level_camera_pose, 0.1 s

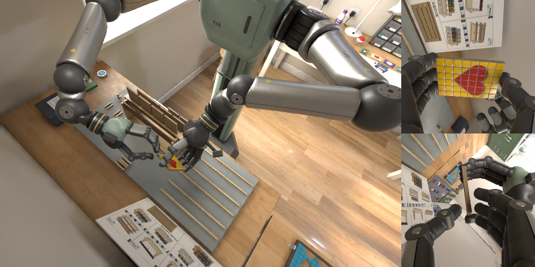R -89 549 251, 87 41 -28, 49 -64 59, 17, tips 0 -18 144, 23 17 146, 0 17 146, -23 17 146. L -19 574 225, -57 60 -56, -53 -79 -31, 83, tips 0 52 145, 23 -48 147, 0 -49 147, -23 -49 146. Base. Camera 1742, 9 86 50, 99 -11 0
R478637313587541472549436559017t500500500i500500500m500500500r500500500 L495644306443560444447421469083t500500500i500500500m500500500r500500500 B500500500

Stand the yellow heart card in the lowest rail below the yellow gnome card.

R483639311587541472549436559015i500499500m500499500r500499500 L495643306443560444447421469068t500468496i500518499m500518499r500518499
